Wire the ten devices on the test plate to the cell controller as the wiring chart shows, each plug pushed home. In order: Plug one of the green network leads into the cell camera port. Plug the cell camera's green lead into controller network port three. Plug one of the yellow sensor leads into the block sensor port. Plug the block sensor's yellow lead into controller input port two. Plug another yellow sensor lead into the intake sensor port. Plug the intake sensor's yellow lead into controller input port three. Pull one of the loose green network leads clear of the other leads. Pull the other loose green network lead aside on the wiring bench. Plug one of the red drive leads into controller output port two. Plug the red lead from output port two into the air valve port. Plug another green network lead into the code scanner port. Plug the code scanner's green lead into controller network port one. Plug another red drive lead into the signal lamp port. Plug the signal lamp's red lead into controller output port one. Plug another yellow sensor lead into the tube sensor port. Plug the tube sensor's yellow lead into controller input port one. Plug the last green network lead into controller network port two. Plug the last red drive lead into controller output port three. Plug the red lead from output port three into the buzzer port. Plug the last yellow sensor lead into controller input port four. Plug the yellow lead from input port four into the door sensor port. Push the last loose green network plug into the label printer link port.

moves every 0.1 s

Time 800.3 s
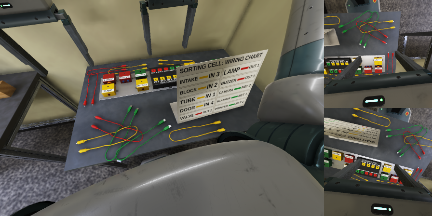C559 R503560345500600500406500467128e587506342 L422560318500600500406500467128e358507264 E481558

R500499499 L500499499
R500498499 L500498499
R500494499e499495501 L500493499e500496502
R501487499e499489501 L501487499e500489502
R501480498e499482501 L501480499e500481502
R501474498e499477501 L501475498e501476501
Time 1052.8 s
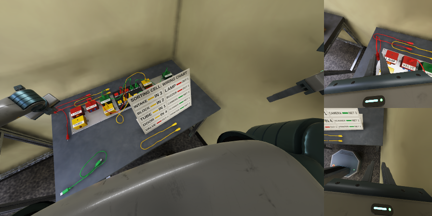C559 R621599317490597523591500540028e657565228 L335642326448580530551501586013e335567229 E481558

L507504534511491519500
L507507534511491520500
L507509532510491520500
L507514529509491518500e527524554
L507519526507492517500e528509559
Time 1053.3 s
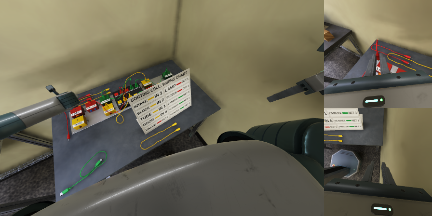C559 R621599317490597523591500540028e657565228 L338646340424557531538500592013e344579250 E481558

L505523522506494514500e528501556
L503528516504496510500e525502545
L501526509e518504528
L500517503
hold
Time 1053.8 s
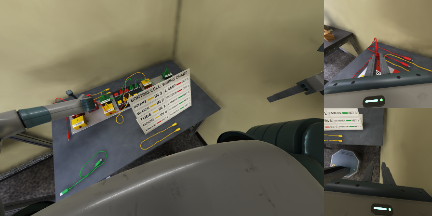C559 R621599317490597523591500540028e657565228 L339656346417547530534500594013e353581267 E481558

hold
hold
L500500499
hold
hold
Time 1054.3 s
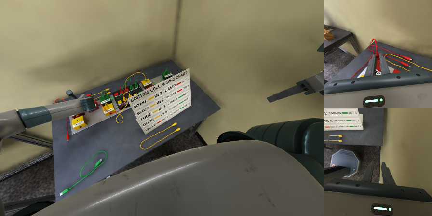C559 R621599317490597523591500540028e657565228 L339657346417547530534500594013e353581267 E481558

hold
hold
L499500498
hold
L499500498
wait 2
L489487498501501502500e494488497
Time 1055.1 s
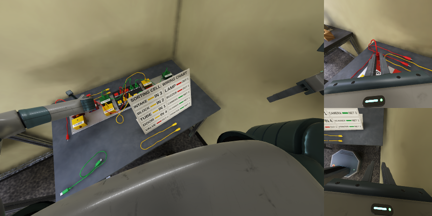C559 R621599317490597523591500540028e657565228 L339657346417547530534500594013e353581267 E481558

L479474499501503503500e488478492
L469462499502504504500e483465488
L466457499502504504500e482459486
L465454499502504504500e483455486
L466451499502505504500e484454484
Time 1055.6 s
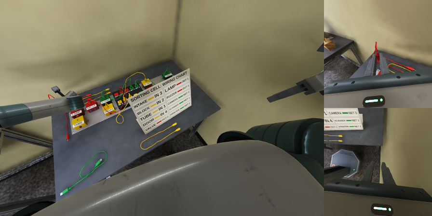C559 R621599317490597523591500540028e657565228 L328642346416542535539500592013e347567262 E481558

L469449500502505504500e486455483
L471448499502505504500e488455483
L474447499501504503500e490460481
L477446500501504502500e489467476
L479445500500504501500e489472472
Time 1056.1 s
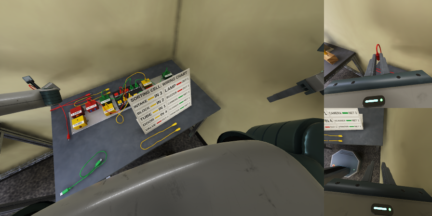C559 R621599317490597523591500540028e657565228 L316621346417537542545500589013e341549254 E481558

L482444500501504501500e490473471
L485444500501505501500e492473472
L487443500501505501500
L489442501500505500500
L492442501500504500500
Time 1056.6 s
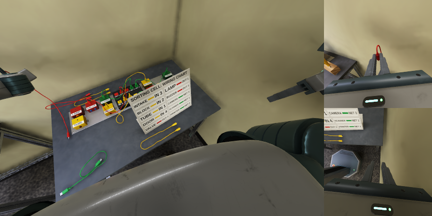C559 R621598317490597523591500540028e657565228 L309597347420536548551500586013e337538241 E481558

L492441501500504500500e497478477
L493443500500504500500e498478478
L494447501501504500500e499480481
L495455500e500484486
L496470500500502501500
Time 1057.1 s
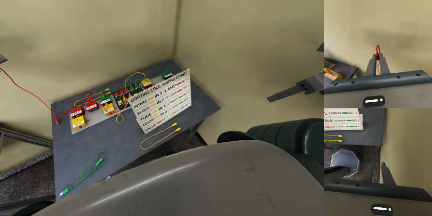C559 R621599317490597523591500540028e657565228 L306574348423536552556500583013e336529233 E481558

L498484500500501501500
hold
hold
L500499498
hold
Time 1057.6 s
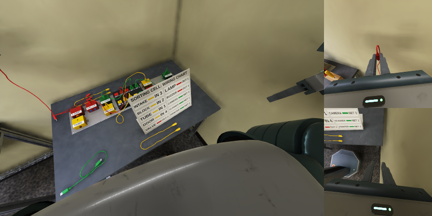C559 R621599317490597523591500540028e657565228 L306570348423536553557500582013e337528232 E481558

hold
hold
hold
hold
L500490500
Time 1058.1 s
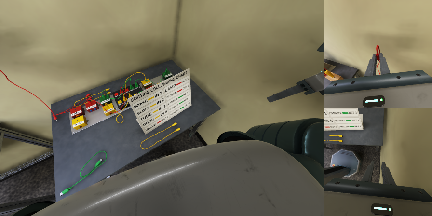C559 R621599317490597523591500540028e657565228 L306570348423536553557500582013e337528231 E481558

L501482500
L501474501
L501472501
L501471501
L501472501e503487500
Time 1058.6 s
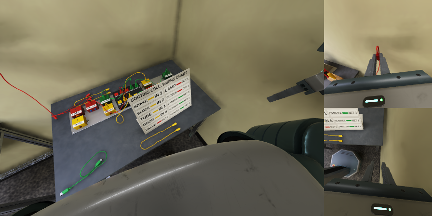C559 R621599317490597523591500540028e657565228 L306560349423536553557500582013e337525231 E481558

L501472501e504486501
L501472501
L501473500
L500475500
L500482499
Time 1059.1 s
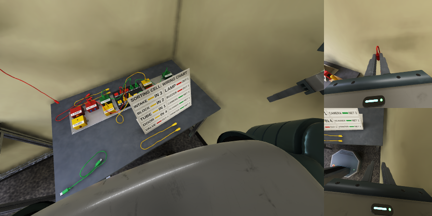C559 R621599317490597523591500540028e657565228 L306549350423536553557500582013e338520231 E481558

hold
hold
hold
L500499499
hold
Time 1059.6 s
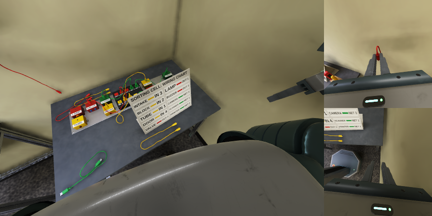C559 R621599317490597523591500540028e657565228 L306548350423536553557500582013e339520231 E481558

hold
hold
hold
hold
hold
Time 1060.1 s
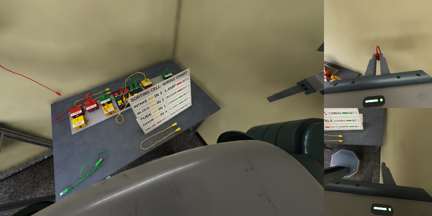C559 R621599317490597523591500540028e657565228 L306548350423536553557500582013e339520231 E481558

hold
hold
hold
hold
hold
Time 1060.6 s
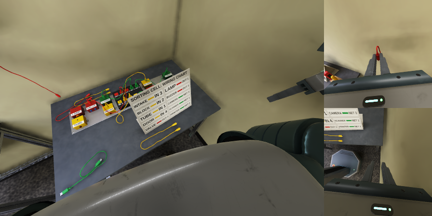C559 R621599317490597523591500540028e657565228 L306548350423536553557500582013e339520231 E481558

hold
hold
hold
hold
hold
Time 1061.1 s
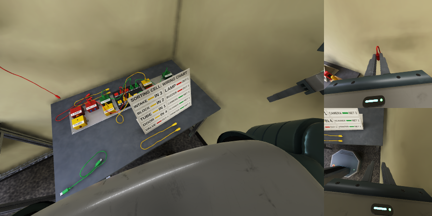C559 R621599317490597523591500540028e657565228 L306548350423536553557500582013e339520231 E481558

hold
hold
hold
hold
hold
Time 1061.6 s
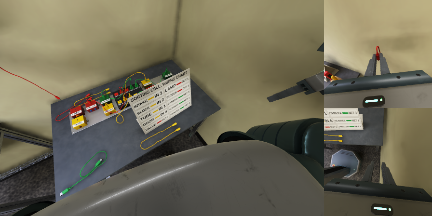C559 R621599317490597523591500540028e657565228 L306548350423536553557500582013e339520231 E481558

hold
hold
hold
hold
hold
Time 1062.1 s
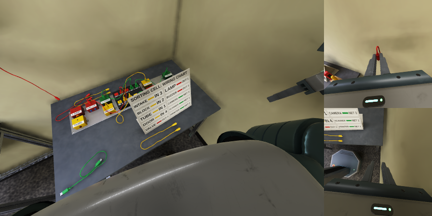C559 R621599317490597523591500540028e657565228 L306548350423536553557500582013e339520231 E481558

hold
hold
hold
hold
hold
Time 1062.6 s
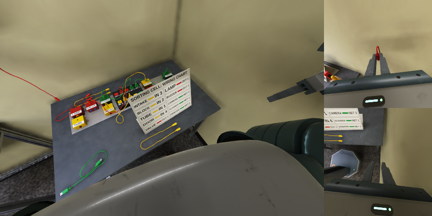C559 R621599317490597523591500540028e657565228 L306548350423536553557500582013e339520231 E481558

hold
hold
hold
hold
hold
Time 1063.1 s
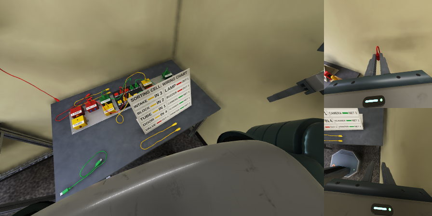C559 R621599317490597523591500540028e657565228 L306548350423536553557500582013e339520231 E481558

hold
hold
hold
hold
hold
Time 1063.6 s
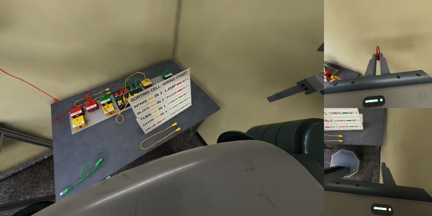C559 R621599317490597523591500540028e657565228 L306548350423536553557500582013e339520231 E481558

hold
hold
hold
hold
hold
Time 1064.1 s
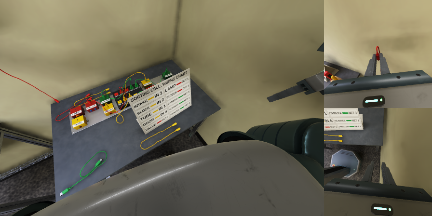C559 R621599317490597523591500540028e657565228 L306548350423536553557500582013e339520231 E481558

hold
hold
hold
hold
hold
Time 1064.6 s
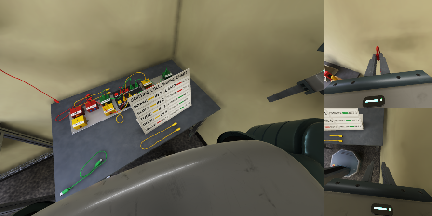C559 R621599317490597523591500540028e657565228 L306548350423536553557500582013e339520231 E481558

hold
hold
hold
hold
hold
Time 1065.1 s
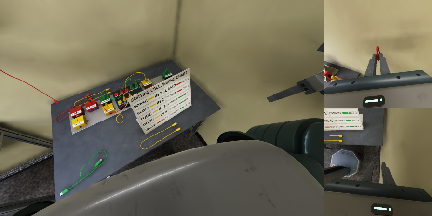C559 R621599317490597523591500540028e657565228 L306548350423536553557500582013e339520231 E481558

hold
hold
L508497489498502497500
L518495479495504493500
L529493465492506489500e497494469
L537491457490508487500e497494462
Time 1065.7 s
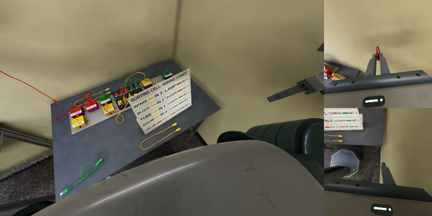C559 R621599317490597523591500540028e657565228 L311547344428543554560500580013e338519225 E481558

L542491451488509486500e498495461
L544491450487510485500e499497464
L544491450486510485500e500498468
L545492449485510485500e501497473
L545493448485510485500e501498476
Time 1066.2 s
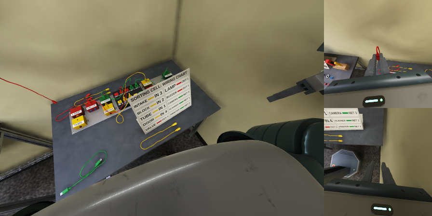C559 R621599317490597523591500540028e657565229 L329543324446566553571500571013e337518210 E481558

L545493447484511485500e502497479
L544494448484511486500
L543495449483511487500
L542496451483511487500
L540497452482512488500
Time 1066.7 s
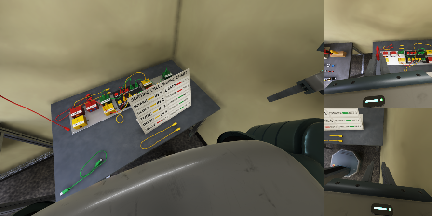C559 R621599318490597523591500540028e657565229 L348541303469585543581500559013e338518203 E481558

L539498453482512488500e503493494
L538500453482512489500e503492496
L538503454482512490500e502494496
L538508454482512491500e501497498
L537519455483511492500e499504496
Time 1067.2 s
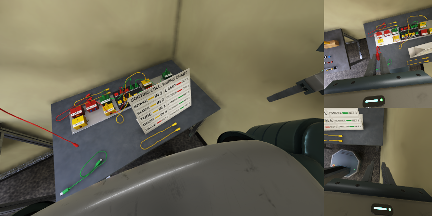C559 R621599318490597523591500540028e657565229 L364542284488596524590500543013e339516200 E481558

L534531459485509493500e497511494
L527545468489506495500e495520494
L518555479493504497500e494525492
L509560493
L502562504500499499500
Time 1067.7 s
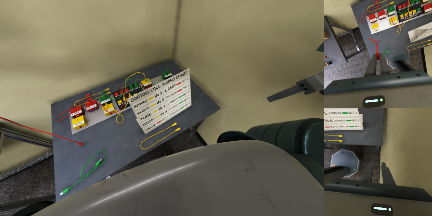C559 R621599318490597523591500540028e657565229 L374561272496599510594501535013e337524197 E481558

L497561514504496501500
L493559521508493503500
L489554527512490505500
L487549532515488506500
L486544536516486508500e497510504
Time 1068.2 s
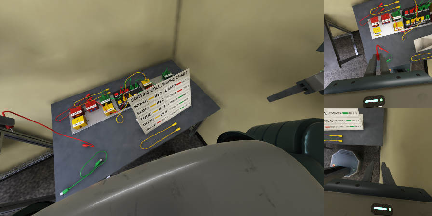C559 R621599317490597523591500540028e657565229 L371586281490598519589501545013e335534197 E481558

L485541538516485509500e498502513
L483538540516485510500
L482536541516485510500
L481535542515485511500
L481535544515485512500
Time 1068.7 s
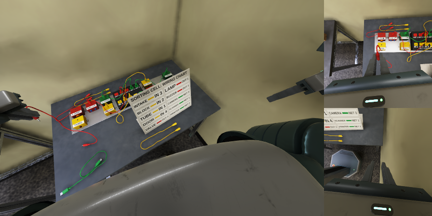C559 R621599318490597523591500540028e657565229 L364603298471589535577501564013e334534207 E481558

L479535546514485512500e502496560
L478535547513485512500e506499568
L476533548512484512500e507509569
L476532549511484512500e510522570
L476532549510484512500e513526569
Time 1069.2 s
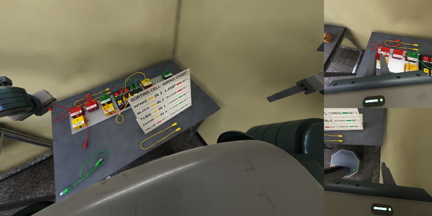C559 R621599317490597523591500540028e657565229 L354618318447576539560501580013e336536234 E481558

L475532548509484512500e518526569
L475532547508484512500e524527570
L476534545507485513500e527530567
Re500501502 L478539542507487513500e529536561
L481543537506489513500e530542554
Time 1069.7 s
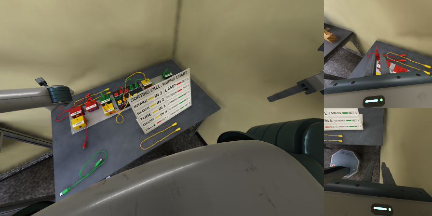C559 R621598317490597523591500540028e657565228 L343634337427561532540501591013e345548262 E481558

L485549528506492512500e530545546
L490552519505496510500e527546535
L494546510504499508500e521540523
L497535505503500505500e516531515
L499521501502500503500
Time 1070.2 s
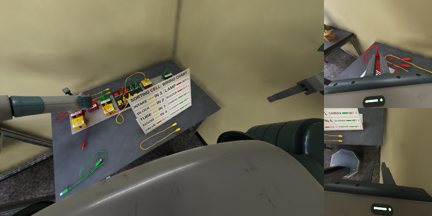C559 R621599317490597523591500540028e657565228 L339654345417548529534501594013e355565276 E481558

hold
hold
hold
L500501499
L500507498
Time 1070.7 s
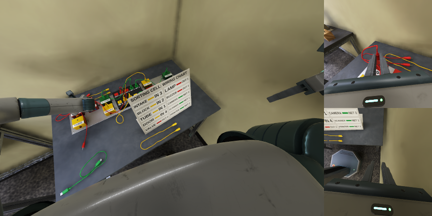C559 R621599317490597523591500540028e657565228 L339657346417547529534500594013e356568277 E481558

L501513496
L501517496
L501517497
L500515499
L500513499
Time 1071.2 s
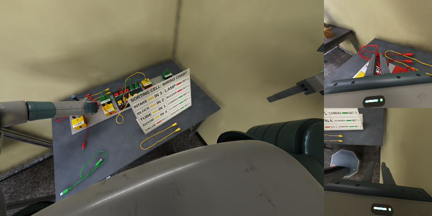C559 R621599317490597523591500540028e657565228 L340664345417547529533500594013e358572277 E481558

L500511499
L500511499
L501511498
L501509498
L501507498
